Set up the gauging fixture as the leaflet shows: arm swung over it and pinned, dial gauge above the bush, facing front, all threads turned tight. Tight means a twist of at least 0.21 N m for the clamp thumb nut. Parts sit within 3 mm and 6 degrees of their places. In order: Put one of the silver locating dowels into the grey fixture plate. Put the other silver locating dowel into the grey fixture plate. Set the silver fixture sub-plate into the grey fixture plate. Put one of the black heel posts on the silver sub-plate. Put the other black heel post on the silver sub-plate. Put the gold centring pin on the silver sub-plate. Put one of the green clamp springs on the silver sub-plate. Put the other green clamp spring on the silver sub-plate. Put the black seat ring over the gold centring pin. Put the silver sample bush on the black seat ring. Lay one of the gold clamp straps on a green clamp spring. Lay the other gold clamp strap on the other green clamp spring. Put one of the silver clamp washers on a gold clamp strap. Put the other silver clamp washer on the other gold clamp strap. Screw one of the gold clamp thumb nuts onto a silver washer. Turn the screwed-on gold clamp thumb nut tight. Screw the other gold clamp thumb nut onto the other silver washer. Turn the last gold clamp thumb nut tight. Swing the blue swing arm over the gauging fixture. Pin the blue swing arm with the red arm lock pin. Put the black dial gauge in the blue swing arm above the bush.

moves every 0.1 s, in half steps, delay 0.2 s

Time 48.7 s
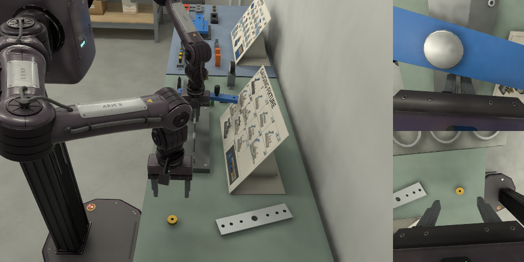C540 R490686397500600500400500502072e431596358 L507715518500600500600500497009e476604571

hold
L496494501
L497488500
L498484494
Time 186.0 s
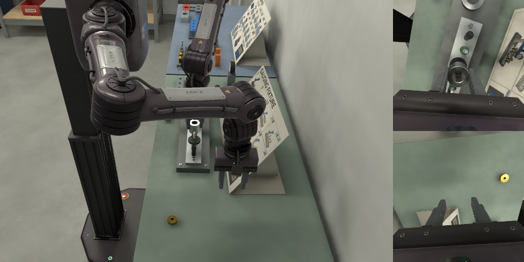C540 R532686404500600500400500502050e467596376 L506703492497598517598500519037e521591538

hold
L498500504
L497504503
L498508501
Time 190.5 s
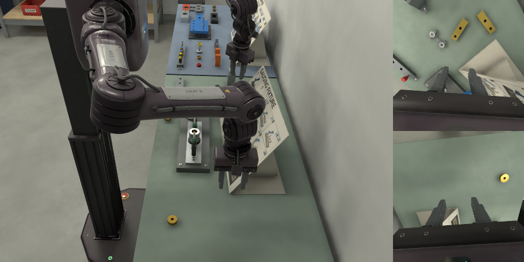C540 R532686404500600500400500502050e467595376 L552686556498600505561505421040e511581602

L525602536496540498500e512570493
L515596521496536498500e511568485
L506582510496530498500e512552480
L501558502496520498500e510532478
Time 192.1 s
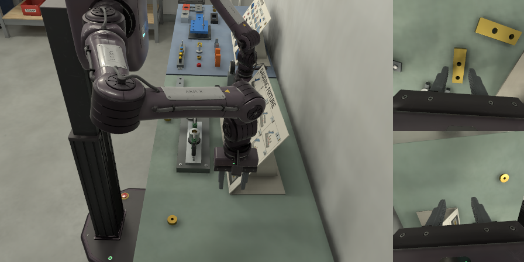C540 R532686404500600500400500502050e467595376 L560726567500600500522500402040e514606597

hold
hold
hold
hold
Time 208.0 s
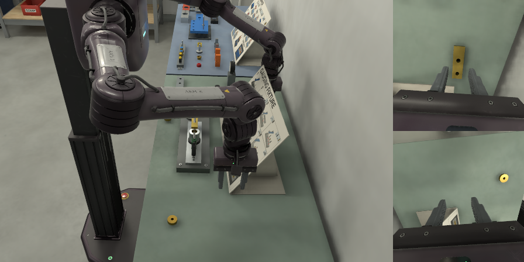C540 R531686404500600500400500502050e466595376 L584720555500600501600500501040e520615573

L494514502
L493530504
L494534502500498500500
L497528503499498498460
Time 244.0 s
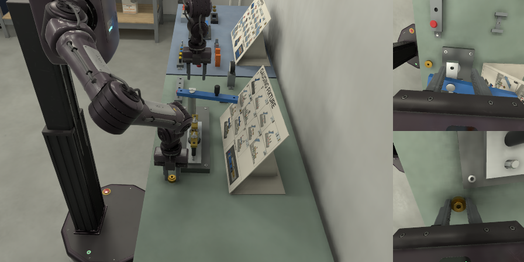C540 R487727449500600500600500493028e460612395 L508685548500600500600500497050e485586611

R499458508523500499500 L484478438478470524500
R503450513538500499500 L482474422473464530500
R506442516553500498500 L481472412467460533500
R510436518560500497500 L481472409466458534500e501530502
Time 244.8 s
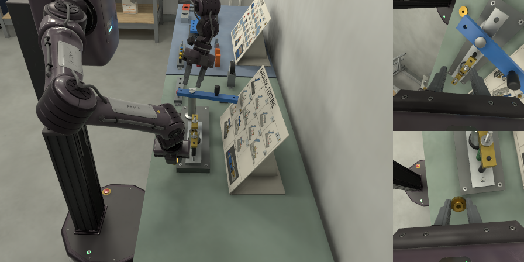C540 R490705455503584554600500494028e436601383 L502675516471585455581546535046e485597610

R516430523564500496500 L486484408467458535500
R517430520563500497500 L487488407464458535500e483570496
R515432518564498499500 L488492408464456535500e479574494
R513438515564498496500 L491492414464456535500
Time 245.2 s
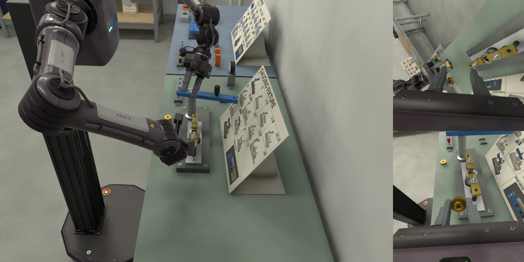C540 R494690459504550587600500495028e433601382 L499672495471562427552574542046e482612610

R512444514564500496500 L492492418466456534500
R509452511560500497500 L495492431469460531500
R504460507553500498500 L495494444473466527500
R499472506538500499500 L496496461481474518500
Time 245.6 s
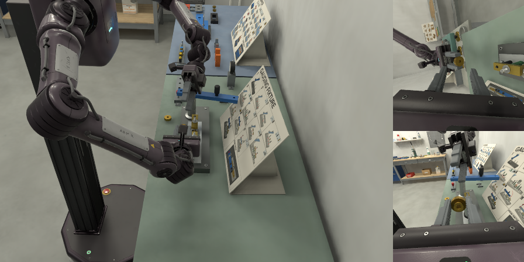C540 R497676461504504600600500496028e436611384 L498670476485534407517593532046e476629607

R499484506523500499500 L496498477488484510500
R501492504511500501500 L498498491494492505500
R500496503
hold
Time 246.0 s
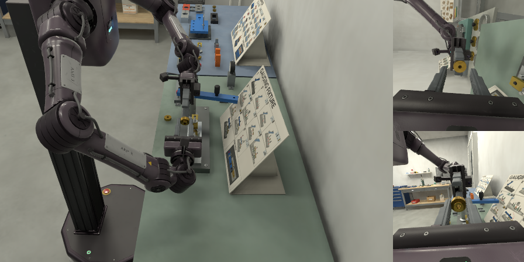C540 R498671462503480598600500497028e435620387 L498670468497521402501598521046e472637605

hold
hold
hold
L497498500
L496500498
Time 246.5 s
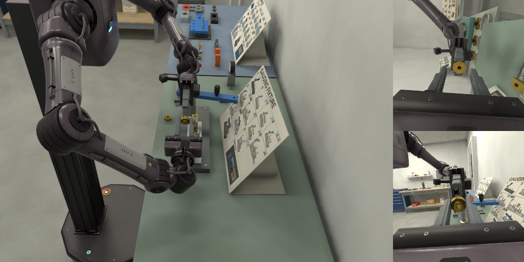C540 R498671462503479598600501497028e434621387 L498670468497521402500598521046e471637605

hold
L497498503
hold
hold
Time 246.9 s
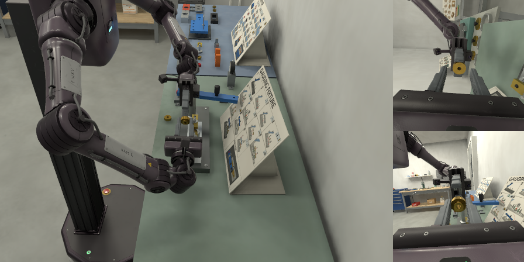C540 R498671462503479598600501497028e434621387 L498670467497521402500598521046e472637604

L498504488
L500508472
L497508466e516506466
L497506471
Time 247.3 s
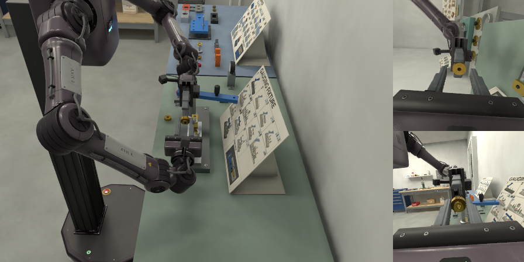C540 R498671462503479598600501497028e435621387 L498671464497521402500598521046e472639601

L498502486
hold
hold
L497498503498502501460
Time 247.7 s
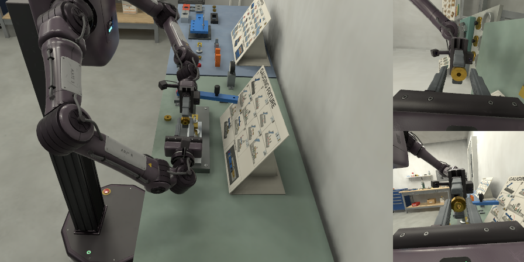C540 R498671462503479598600501497028e435621387 L498672460497521402500598521046e474639598

L497498500500502500460
L499498498500500500460
hold
L497500503499500498466
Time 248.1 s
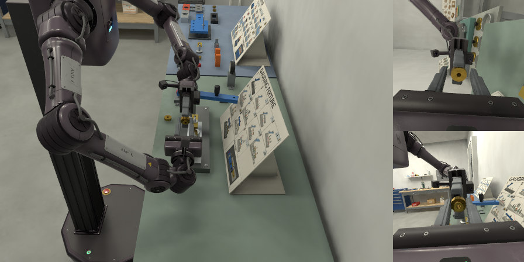C540 R498671462503479598600501497028e435621387 L498672460496521402500598521034e474639597

hold
hold
hold
hold
hold
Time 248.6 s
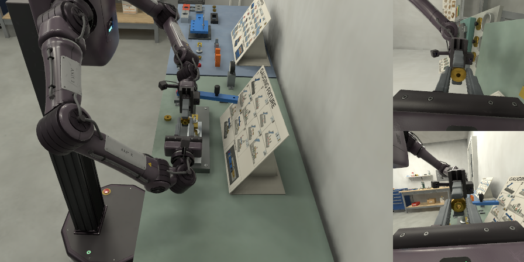C540 R498671462503479598600501497028e435620387 L498672460497521402501598521028e474639598

hold
R497498503502500499518
hold
hold
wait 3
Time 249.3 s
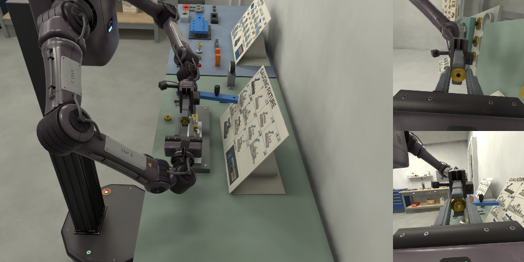C540 R498671462503479598600500497032e434621388 L498672460497521402501598521028e474639598

hold
hold
R497500497497500500504 L499496508
R497504481 L498494520503500500500
R497506471494502502500 L500498528513502497500
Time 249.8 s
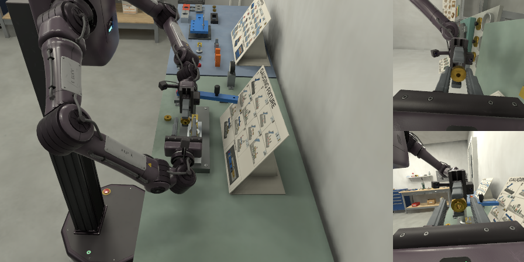C540 R498671462503479598600500497050e434621387 L498672460497521402501598521028e474639598

R498510470485504504500 L504506530526506494500
R502512467472506507500 L509516529538510492500
R503512463461508512500 L513524525545510491500
R505514459455510514500 L519528526549510490500e552440469
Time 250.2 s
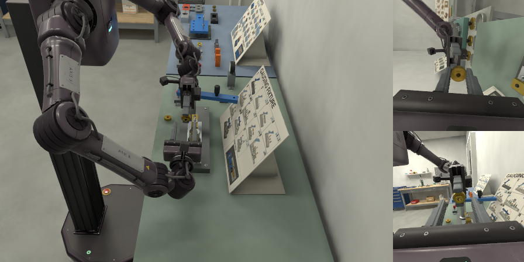C540 R498673455506487599600502495050e434614385 L499673466495534406504594534028e478632601

R506518454448512515500 L524536529555512488500
R503520448442512517500 L526542531557514487500
R501518445437512518500 L523544528558512485500
R502516443439512520500 L518542524559512487500
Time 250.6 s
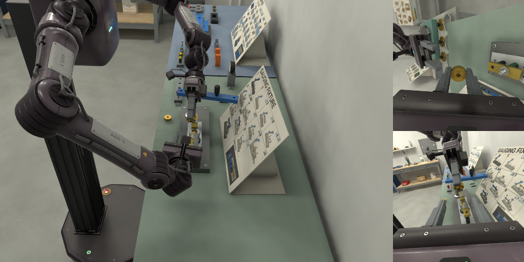C540 R500677445514524596598509484050e427599381 L504680471491568427515573566028e489620591

R504516442439512520500 L511540522559512487500e534442388
R504516442439512520500 L507536520559512487500
R504512445439512520500 L504528520557512487500
R502510449439512520500 L500520516551512489500
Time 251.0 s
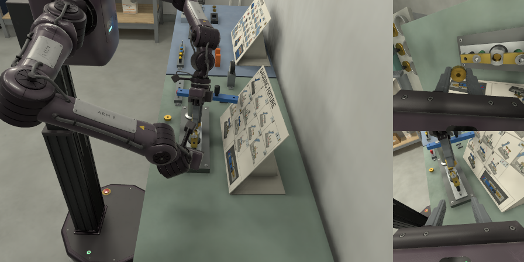C540 R501681432515567573594512469050e422595380 L508690476494593464528536589028e497608568

R501508455439512520500 L499514511538508492500
R501506460440512519500 L496508508523504494500
R502504467444512518500 L496504508510502497500
R501502473452510514500e567502509
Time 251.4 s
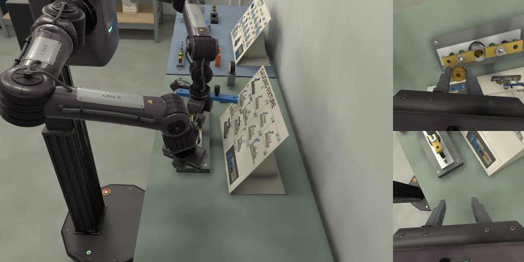C540 R502684420509594534589508456050e428595381 L509695479499600498536502593028e495604549

R500500482464508509500
R499500490478506505500
R496500495490502503500
hold
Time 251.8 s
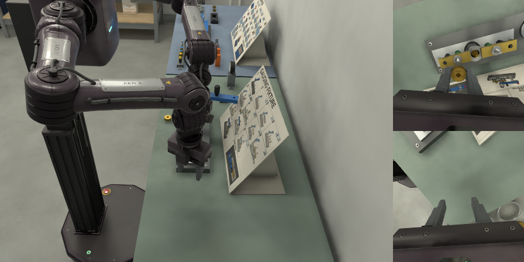C540 R502684414501600502586500449050e438595383 L509695480500600500536500593028e495604548

hold
hold
hold
hold
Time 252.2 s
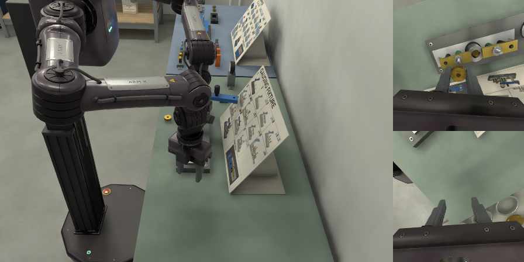C540 R502684413500600500586500448050e438595383 L509695479500600500536500593028e495604548

R498500504
R498500504 L498498504
hold
hold
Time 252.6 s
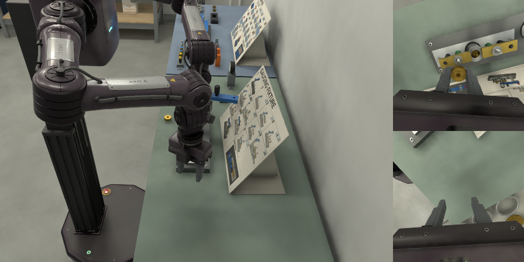C540 R502685413500600500586500448050e439595383 L509695479500600500536500593028e495604548

hold
L497500503
L493504504
L488506505
L490504506
L490504506
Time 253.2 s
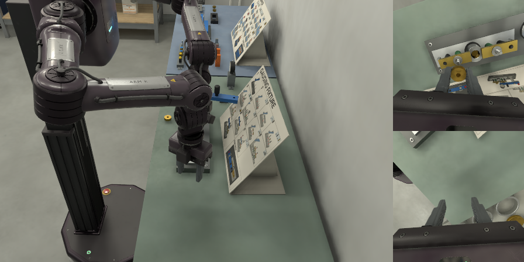C540 R502685413500600500586500448050e439596383 L508696480500600500536500593028e495604548

L488506505
L491508505
L495508504
L497508503
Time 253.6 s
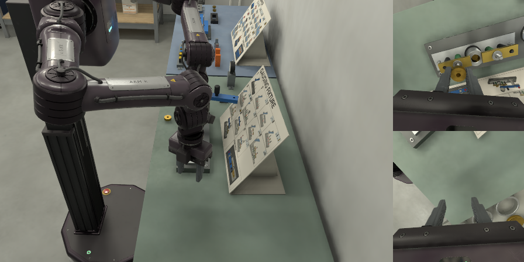C540 R502685414500600500586500448050e439595383 L506698480500600500536500593028e495606549

L498508501
L498514501
L498498501
hold
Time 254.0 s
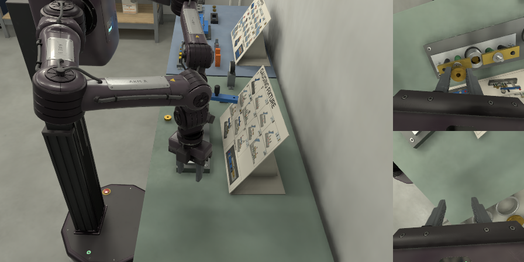C540 R502684414500600500586500448050e439595383 L506699480500600500536500593027e494606549

hold
hold
hold
hold
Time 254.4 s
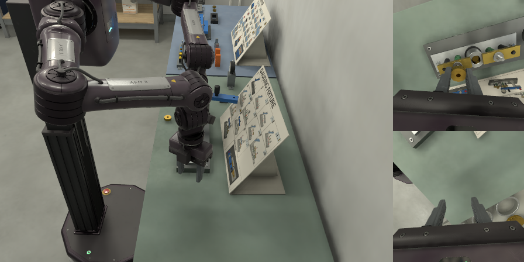C540 R503685413500600500586500448050e439596383 L506699480500600500536500593027e495606549

L494492502
L496486501
L507482496
L516482494
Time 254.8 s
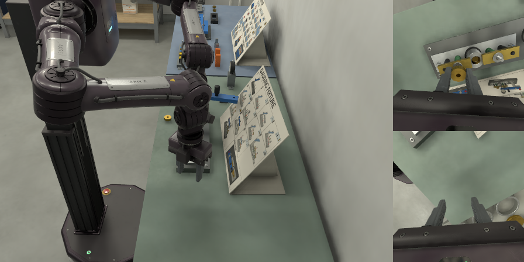C540 R502685413500600500586500448050e439595383 L506698480500600500536500593027e495606549

L512490498
hold
L497498503
hold
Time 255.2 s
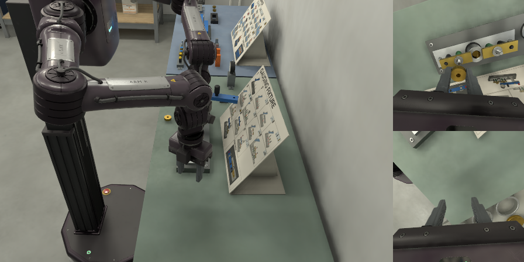C540 R502685413500600500586500448050e439596383 L509695479500600500536500593027e495604548

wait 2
L495500504
L494502505
L490504506
L490506506
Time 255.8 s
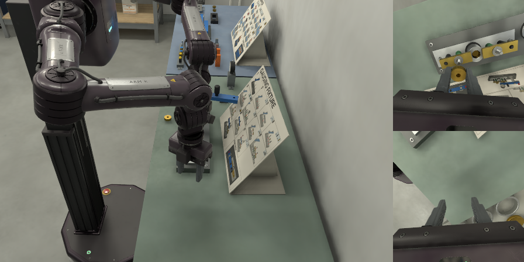C540 R502685413500600500586500448050e439595383 L508695479500600500536500593027e495604548

L490506506
L490504506
L490506506
L494508505498502501500
